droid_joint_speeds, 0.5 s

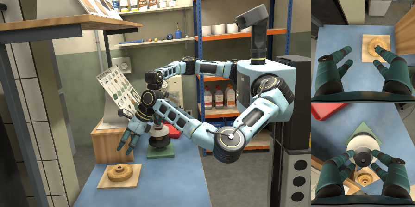R joints 100 19 -97 78 -80 89 101, 518 -51 181, 0 0 -100, -74 67 0, 38, tips 19 -27 131, 19 27 131, -19 27 131, -19 -27 131. L joints 57 39 -41 95 -137 88 -55, 631 237 194, 57 0 -82, 0 -100 0, 51, tips 19 34 131, 19 -34 131, -19 -34 131, -19 34 131. Torso joints 730. Base. Camera 426 1066 611, 8 -95 -29, -99 -6 -9

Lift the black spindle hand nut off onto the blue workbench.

[0.05, -0.01, -0.07, 0.00, 0.06, -0.04, 1.63, 0.73, 0.000, 0.006, 0.000, 0.000, -0.007, 0.000, 0.000, -0.009, 0.000, 0.000, 0.006, 0.000, 0.00, 0.00, 0.00, 0.00, 0.00, 0.00, 0.00, 0.54, 0.000, 0.000, 0.000, 0.000, 0.000, 0.000, 0.000, 0.000, 0.000, 0.000, 0.000, 0.000, 0.000, 0.000, 0.000, 0.000]
